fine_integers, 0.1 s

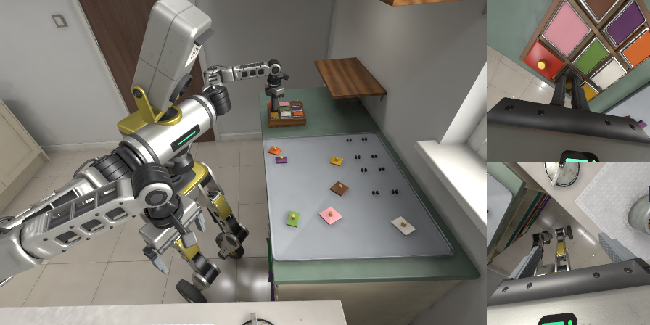R 320 -244 243, 0 0 -100, 0 -100 0, 110. L 51 637 75, 0 0 -100, 88 -47 0, 13. Base. Camera 634 -375 753, -47 57 -67, 82 57 -8
31952,-24429,24261,-31411,1,-2,11000,5107,63721,7503,26897,16200,22,1274,0,0,0

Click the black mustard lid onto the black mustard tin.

31956,-24403,24254,-31413,-4,-7,11000,5106,63724,6403,26879,16192,2,0,-4,-16,-1
